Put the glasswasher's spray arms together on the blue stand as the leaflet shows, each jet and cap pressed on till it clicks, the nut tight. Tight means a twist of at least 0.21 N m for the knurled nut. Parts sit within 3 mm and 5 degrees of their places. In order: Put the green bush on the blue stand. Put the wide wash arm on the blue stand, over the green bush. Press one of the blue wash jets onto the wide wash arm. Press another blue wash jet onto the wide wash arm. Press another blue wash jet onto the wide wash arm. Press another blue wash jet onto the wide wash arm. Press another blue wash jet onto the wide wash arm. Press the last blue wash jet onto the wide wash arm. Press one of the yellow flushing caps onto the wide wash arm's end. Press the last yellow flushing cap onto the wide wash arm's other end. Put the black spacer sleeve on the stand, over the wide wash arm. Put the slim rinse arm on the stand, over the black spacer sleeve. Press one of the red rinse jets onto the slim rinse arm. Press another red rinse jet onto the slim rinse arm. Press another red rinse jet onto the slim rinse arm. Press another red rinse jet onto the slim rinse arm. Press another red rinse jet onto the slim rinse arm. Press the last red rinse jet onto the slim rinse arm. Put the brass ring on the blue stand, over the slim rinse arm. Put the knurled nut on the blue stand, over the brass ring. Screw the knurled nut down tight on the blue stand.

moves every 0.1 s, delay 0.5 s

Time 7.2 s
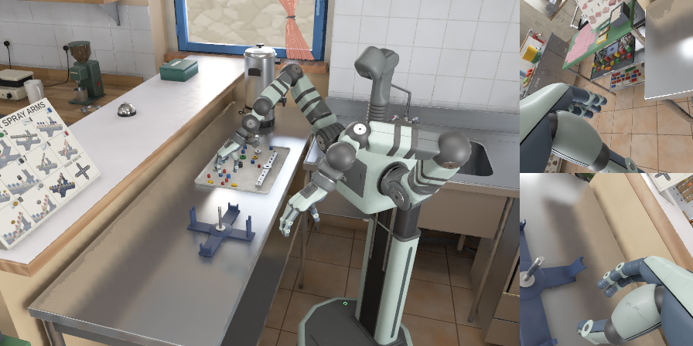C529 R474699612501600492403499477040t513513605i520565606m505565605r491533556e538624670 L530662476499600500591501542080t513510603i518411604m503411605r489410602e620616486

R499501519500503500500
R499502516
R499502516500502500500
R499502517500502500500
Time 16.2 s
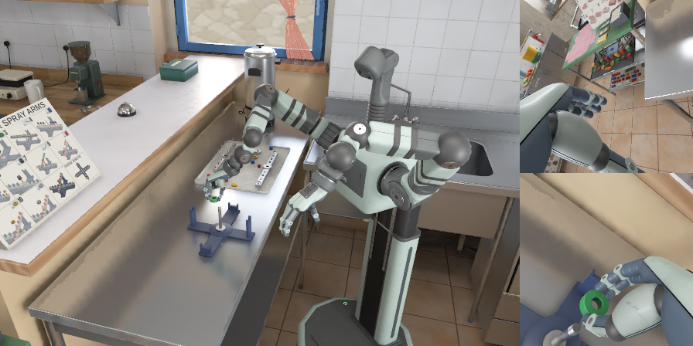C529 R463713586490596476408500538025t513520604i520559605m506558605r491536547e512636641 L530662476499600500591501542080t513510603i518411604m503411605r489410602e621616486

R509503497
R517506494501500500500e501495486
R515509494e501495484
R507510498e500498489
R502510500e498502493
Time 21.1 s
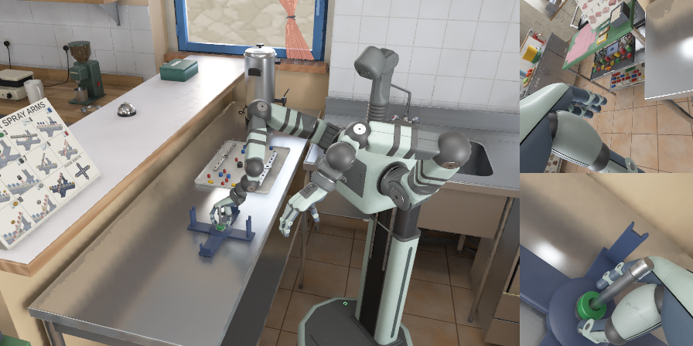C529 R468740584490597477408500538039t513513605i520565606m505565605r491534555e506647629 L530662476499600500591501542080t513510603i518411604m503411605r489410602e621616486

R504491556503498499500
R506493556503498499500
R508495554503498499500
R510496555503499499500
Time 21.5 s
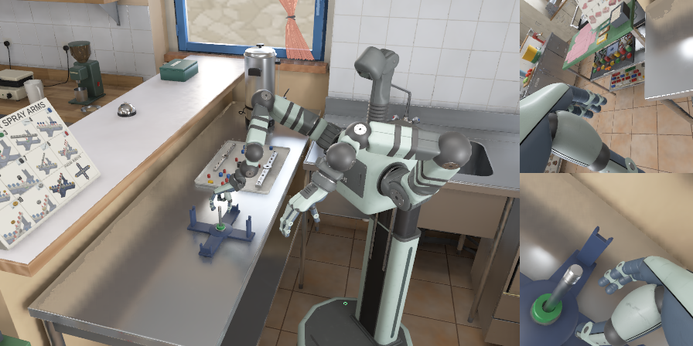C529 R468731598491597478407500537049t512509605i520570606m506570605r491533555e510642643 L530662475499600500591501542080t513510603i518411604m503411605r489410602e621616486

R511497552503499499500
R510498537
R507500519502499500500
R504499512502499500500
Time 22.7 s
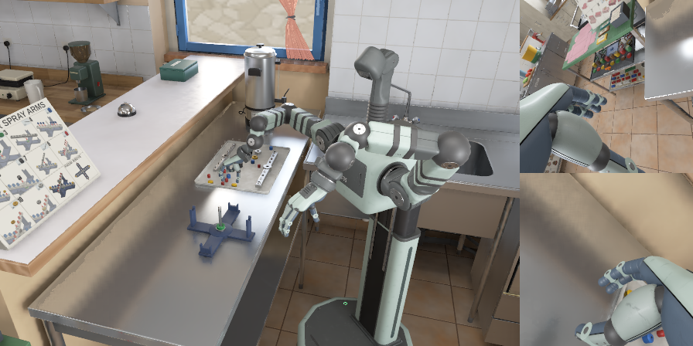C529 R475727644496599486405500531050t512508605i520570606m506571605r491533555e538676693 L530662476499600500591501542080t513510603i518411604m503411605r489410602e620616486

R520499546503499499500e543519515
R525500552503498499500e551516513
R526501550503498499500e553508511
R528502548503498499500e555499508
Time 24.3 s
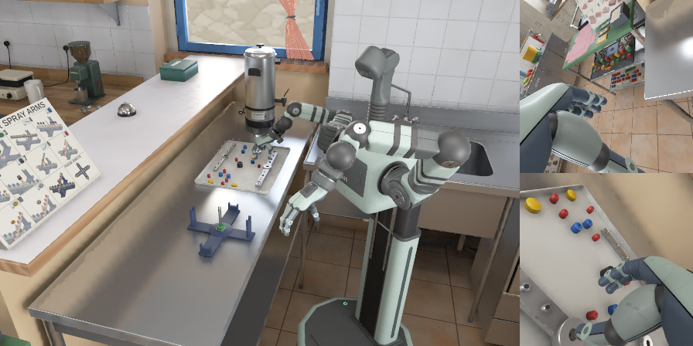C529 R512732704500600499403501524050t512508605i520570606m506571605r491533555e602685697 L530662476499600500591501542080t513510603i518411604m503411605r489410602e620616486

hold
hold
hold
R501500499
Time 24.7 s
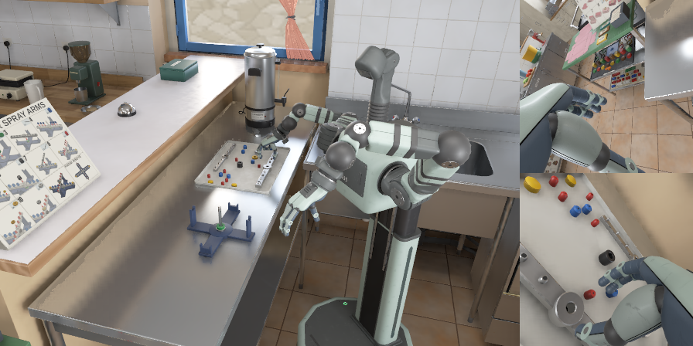C529 R515734707500600500403500524050t512508605i520570606m506571605r491533555e605686696 L530662476499600500591501542080t513510603i518411604m503411605r489410602e620616486

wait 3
R500510496
R500520494500499500500
R501522495
R501518498t500502500i500499500m500498500
R501514500t500505500i500495500m500495500
R501511500e503500499
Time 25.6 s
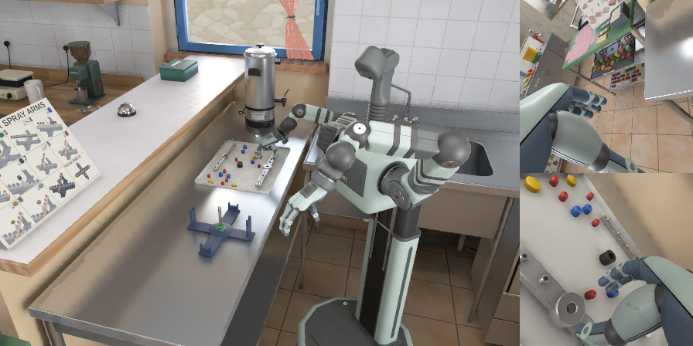C529 R515736706500600500403500524050t512508605i520570606m506571605r491533555e605687696 L530662476499600500591501542080t513510603i518411604m503411605r489410602e620616486

R501506500t500505500i500495500m500495500e503497500
Rt500504500i500495500m500495500e501496501
Rt500504500i500494500m500495500
Rt500499500i500499500m500495500 L501499500
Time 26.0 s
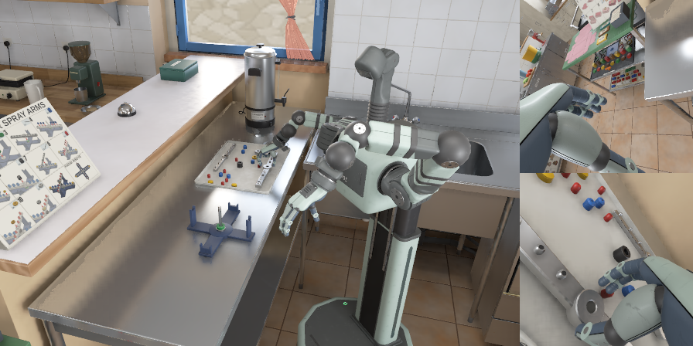C529 R515743705501600500403501523048t513509605i520570606m506570605r491533555e605690695 L530662476499600500591501542080t513510603i518411604m503411605r489410602e620616486

Rt500505499i499496499m500498499
R501499499t501515497i499492498m499494498r500501498
R501497499t502526493i498488497m499491496r500500497
R501489499t502527493i499487497m499489497
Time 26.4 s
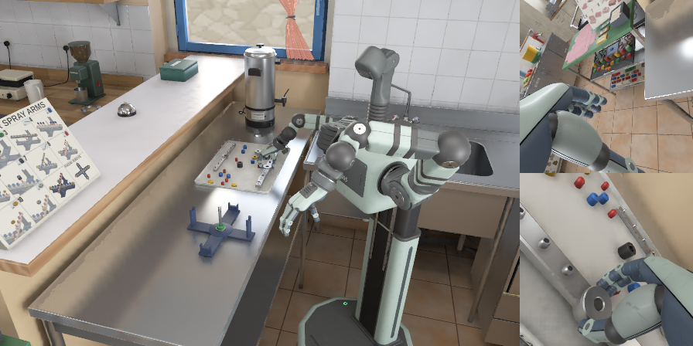C529 R515746705501600500403501523038t513513605i521563606m506564605r491533555e606689695 L530662476499600500591501542080t513510603i518411604m503411605r489410602e620617486

R498480498t502527493i498486497m500488497r500500498
R488475493t502526493r500500498
R476473488m500487496r500500498
R465475481r500500498
R458477477500501500500
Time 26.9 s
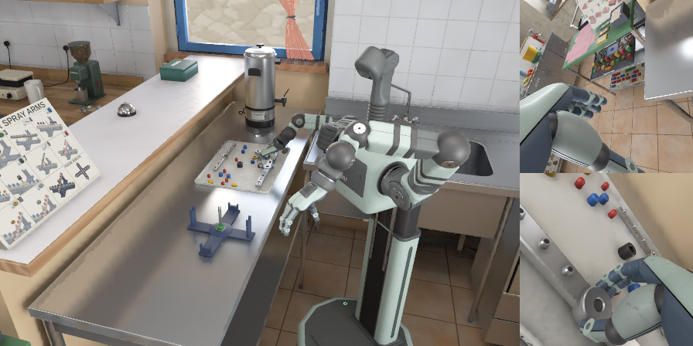C529 R515746705501600500403501523035t512515604i520562605m505562605r491534554e606689695 L530662476499600500591501542080t513510603i518411604m503411605r489410602e620616486

R455480473r500501498e447490511
R456482470
R458482467
R461483466501501501500r500501498
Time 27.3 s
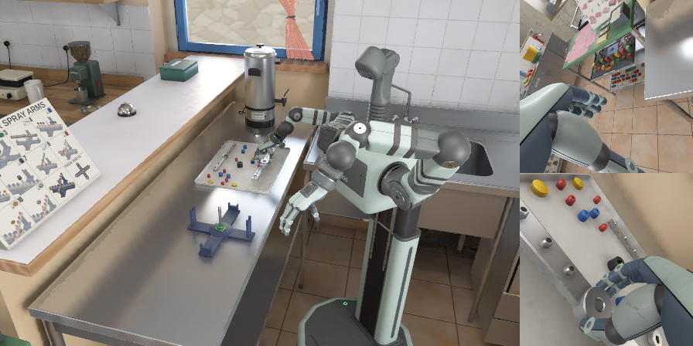C529 R510736703500600500403501523034t512516605i520562605m505562605r491534551e600684698 L530662476499600500591501542080t513510603i518411604m503411605r489410602e620616486

R462484463
R463485460
R466485458
R471486458
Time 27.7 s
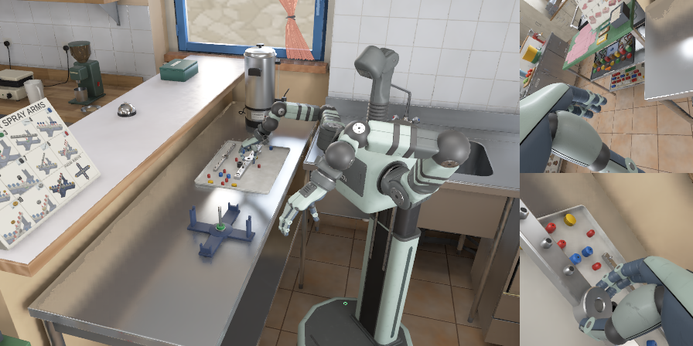C529 R491728692501600499403501524034t512515605i520562605m505562605r491535549e579679703 L529662476499600500591501542080t513510603i518411604m503411605r489410602e620616486

R481489467
R491493480
R495495487
R496496487
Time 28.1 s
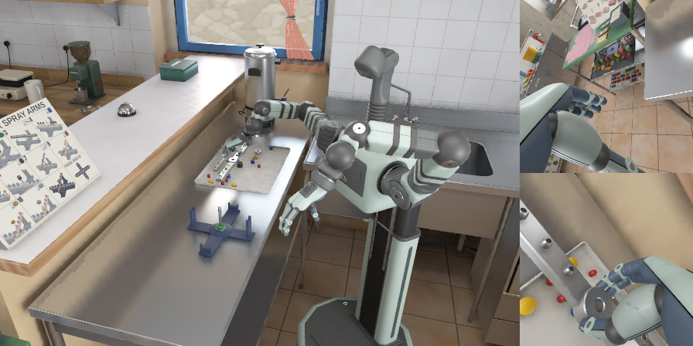C529 R474722677500600500403500525034t512515605i520562605m505562605r491536547e556675700 L529662476499600500591501542080t513510603i518411604m503411605r489410602e620616486

R495496486499500500500
R494496486
R495495486500501500500e488492491 Le498501500
R494494477e482486486
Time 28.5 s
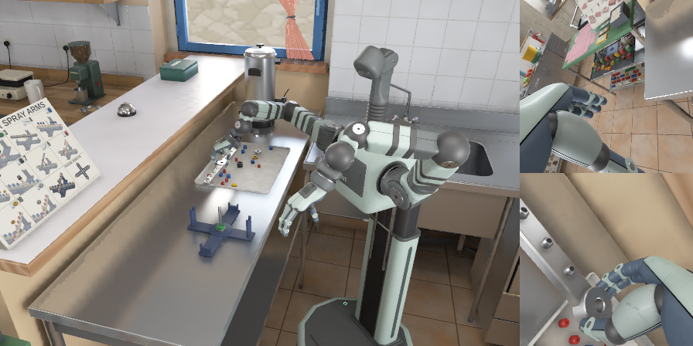C529 R464718663500600500403500525034t512515605i520561605m505562605r491536547e540672694 L529662476500600500591501542080t513510603i518411604m503411605r489410602e620616486

R489489461e473474476
R488488449e467466466
R491489444e470462461
R496490444e474460456
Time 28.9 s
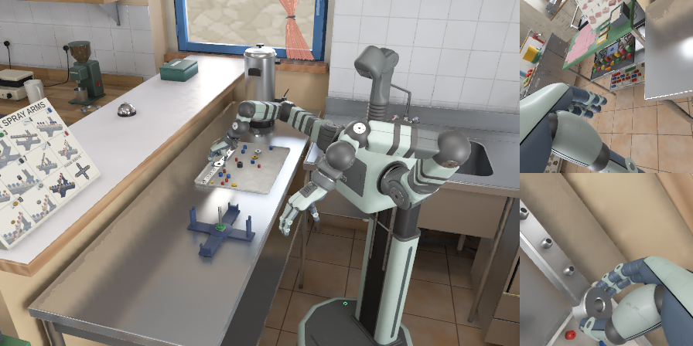C529 R461717657500600499403500525034t512515605i520561605m505562605r491536547e534671691 L529662476499600500591501542080t513510603i518411604m503411605r489410602e620616486

R500490445e479460453
R504491444500501500500e483461449
R507493444e488463445
R510494444e494465442
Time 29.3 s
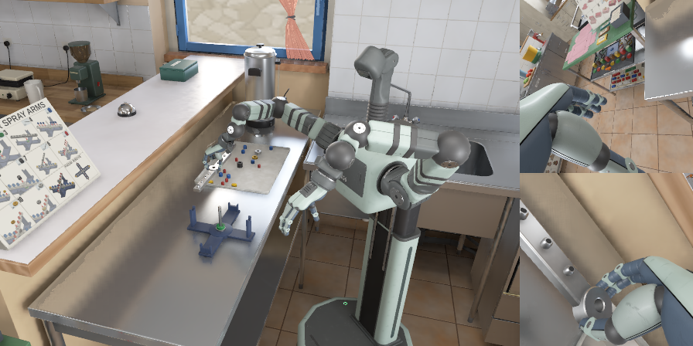C529 R457715644500600500403500526034t512515605i520561605m505562605r491536547e525662682 L529662476499600500591501542080t513510603i518411604m503411605r489410602e620616486

R512495446e500467441
R513496451e504474445
R513498458e503485453
R512500467500501500500
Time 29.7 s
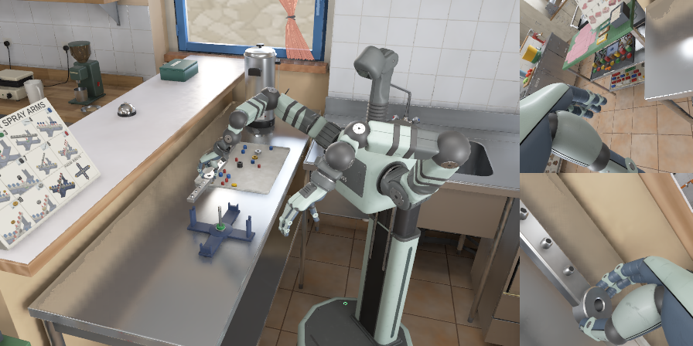C529 R456711617500600500404500527034t512515605i520561605m505562605r491536547e515641658 L529662476499600500591501542080t513510603i518411604m503411605r489410602e620616486

R509503476
R506504486
R503502495
hold
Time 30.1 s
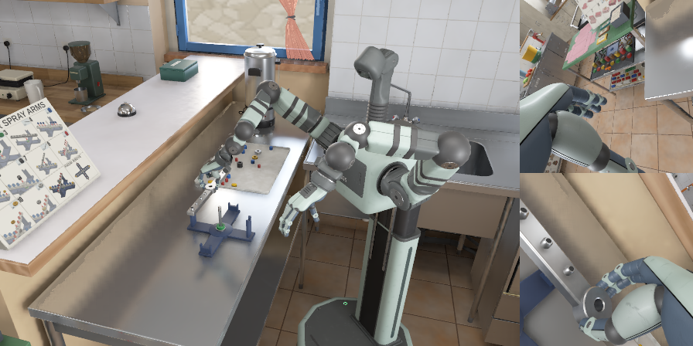C529 R460709595499600501404499527034t512515605i520562605m505562605r491536547e515630635 L530662476499600500591501542080t513510603i518411604m503411605r489410602e620616486

hold
hold
hold
hold
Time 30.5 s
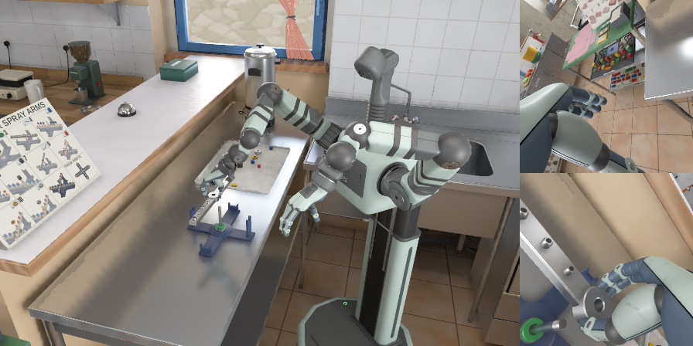C529 R463711586500600501404499528034t512515605i520562605m505562605r491536547e515630628 L530662475499600500591501542080t513510603i518411604m503411605r489410602e621616486

R501498502
hold
hold
hold
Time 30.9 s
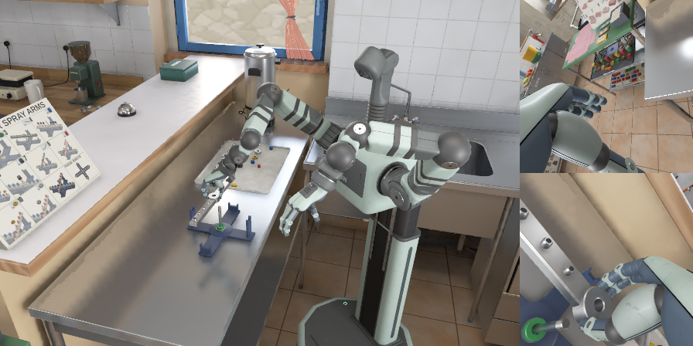C529 R463711586500600501404499528034t512515605i520562605m505562605r491536547e515630628 L530662476499600500591501542080t513510603i518411604m503411605r489410602e621616486

hold
R510502495499498500500
R518506491499496501500
R515509493t501526493r500501500
R507510498
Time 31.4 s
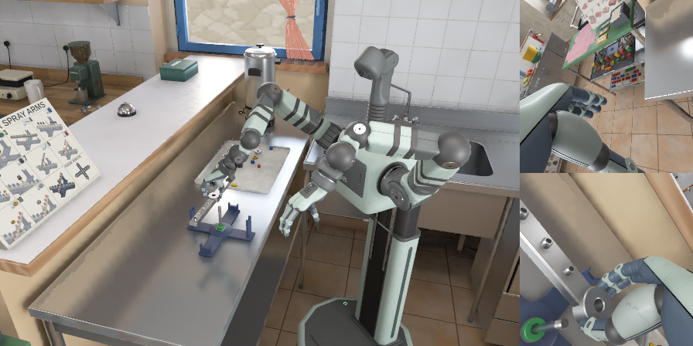C529 R463711586500600501404499528034t512515605i520562605m505562605r491536547e515630628 L530662476499600500591501542080t513510603i518411604m503411605r489410602e621616486

R502509501
R500507501
R501507501
R501506501
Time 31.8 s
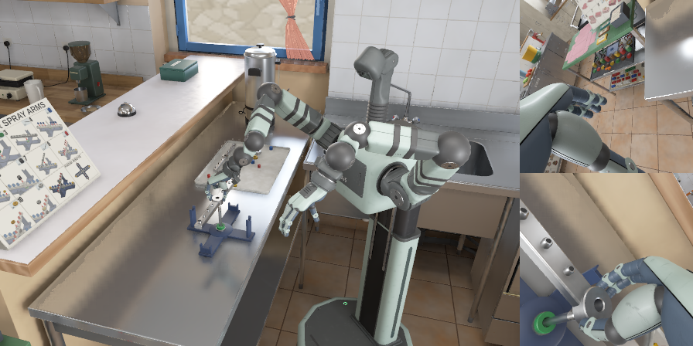C529 R467713584499600500403499524034t512515605i520561605m505562605r491536547e515630628 L529662476499600500591501542080t513510603i518411604m503411605r489410602e620616486

R501503501
hold
hold
R502504501500501500500
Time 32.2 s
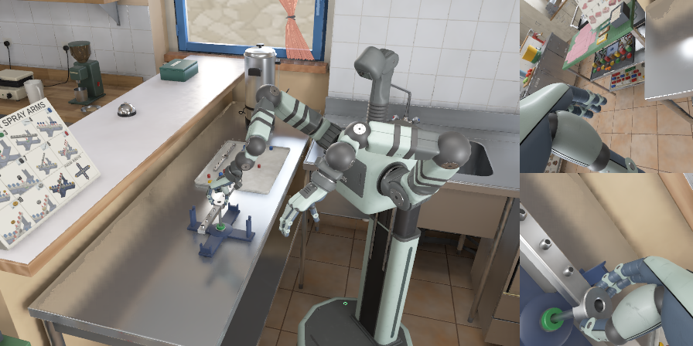C529 R467717583499600500403499524034t511515605i520561605m505562605r491536547e514632626 L529662476499600500591501542080t513510603i518411604m503411605r489410602e620616486

R502510501500502500500
R501517501
R500522501
R501525501
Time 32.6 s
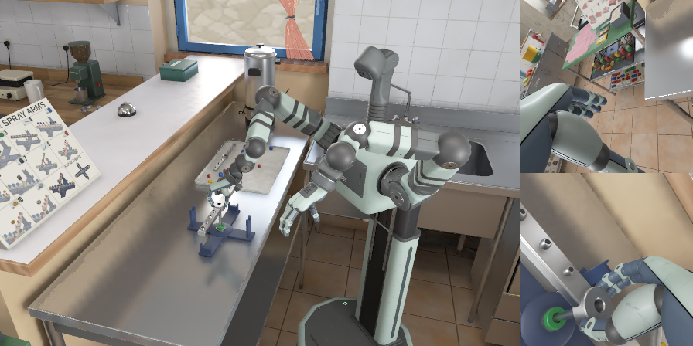C529 R467718583499600500403499524034t511515605i520561605m505562605r491536547e514633626 L530662476499600500591501542080t513510603i518411604m503411605r489410602e620616486

R501522501
R501518501
R501515501
R501511501
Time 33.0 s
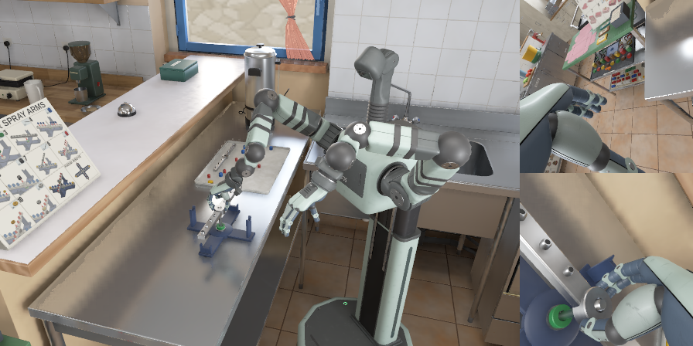C529 R468724583499600500403499526034t511515605i520561605m505562605r491536547e512635624 L530662476499600500591501542080t513510603i518411604m503411605r489410602e620616486

R501508501
R501505501
R501503501
hold
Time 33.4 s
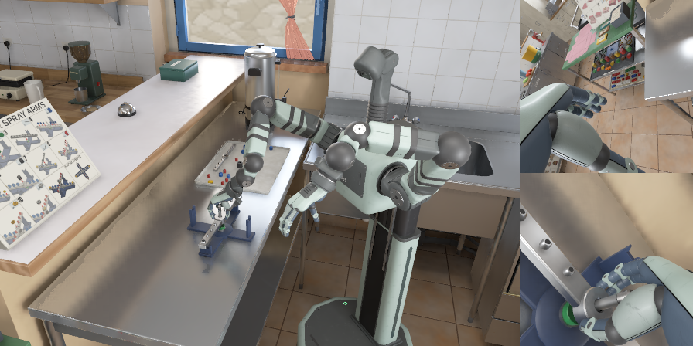C529 R467733583499600500403499526034t511515605i520561605m505562605r491536547e510640622 L530662476499600500591501542080t513510603i518411604m503411605r489410602e621616486

Rt503526493
hold
R501500500
Rt502520495i499490498m500490497
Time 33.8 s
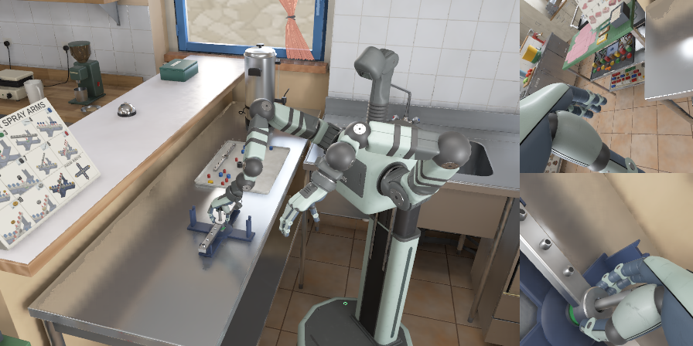C529 R467737584499600500403499526034t511515605i520561605m505562605r491536547e508643620 L530662476499600500591501542080t513510603i518411604m503411605r489410602e621616486

Rt501507499i500497499m500497499
R501499501t500499500i500501500m500501500
R501492502e500499504
R501485502t500499500i500501500m500501500e503493504
R501487502e509484494
Rt500497500i500503500m500503500r500499502e514479481
Rt501495500i500506500m500506500r500499504e518479472
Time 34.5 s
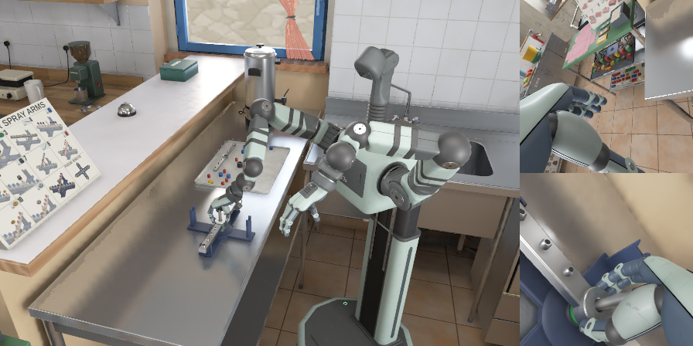C529 R468737584499600500403499526036t512514605i520562605m505563605r491536547e508643620 L530662476499600500591501542080t513510603i518411604m503411605r489410602e620616486

Rt501495500i500506500m500506500r500499504e519481471
R501500501r500499505e521484470
Rr500499504e521488469
Rr500499504e522491468
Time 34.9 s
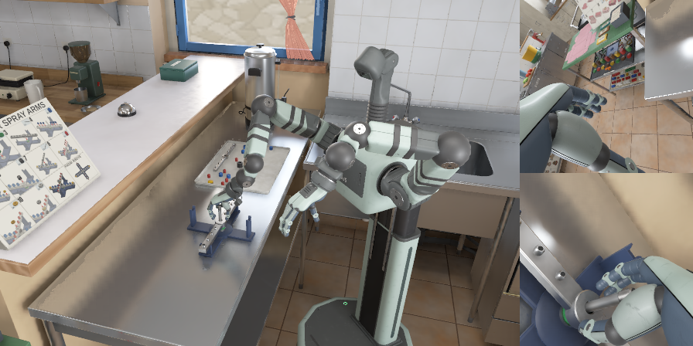C529 R468733584499600500403499526038t512513605i520564605m505564605r491536547e512637618 L530662476499600500591501542080t513510603i518411604m503411605r489410602e621616486

Re523495467
Re523499466
R500500502e523502467
R500499503t500501500i500498500m500499500e521504470
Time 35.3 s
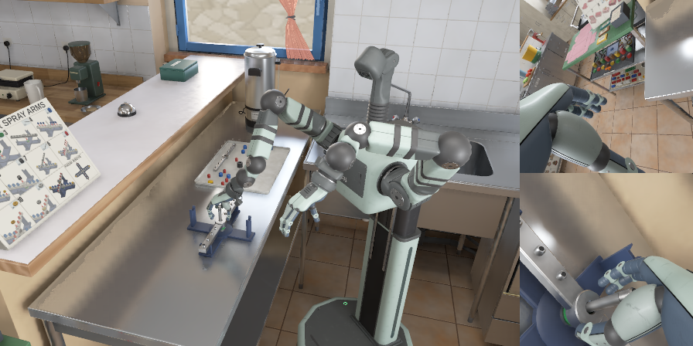C529 R468733584499600500403499526049t512509605i520569605m505570605r491535553e520629606 L530662475499600500591501542080t513510603i518411604m503411605r489410602e620616486

R501495515500501500500t500505500i500495500m500495500e509498493
R501489529t500508500i500492500m500492500e497488517
R501488543500501500500t500510500i500495500
R501490551500501500500t500504500i500495500m500495500
